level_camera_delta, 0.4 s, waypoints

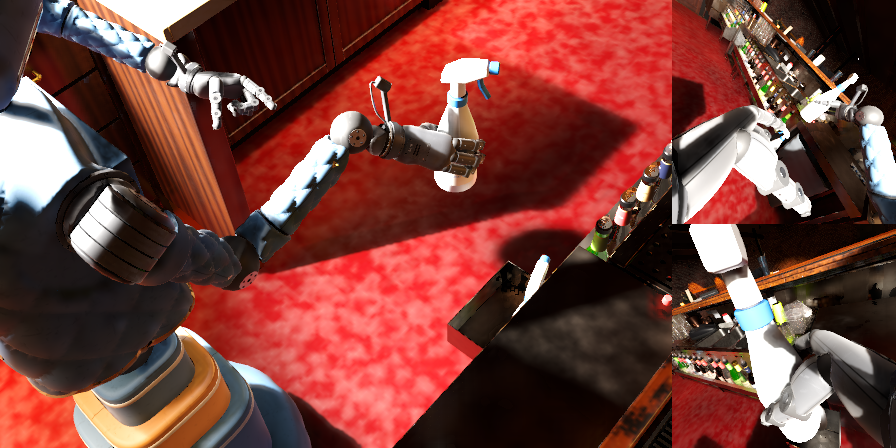R 113 984 964, 52 59 62, 77 0 -64, 72, tips 17 -1 124, 27 87 125, 6 89 124, -16 87 121. L -299 1006 1103, 40 25 -88, -88 -16 -45, 71, tips 17 13 122, 29 -105 124, 6 -44 75, -13 -40 66. Camera 1626, -9 78 62, 99 11 0

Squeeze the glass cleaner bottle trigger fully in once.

R440514519500472499485t503530500i499483499m500491499r500495500 L580456494516501502499t500500500i500500500m500500500r500500500
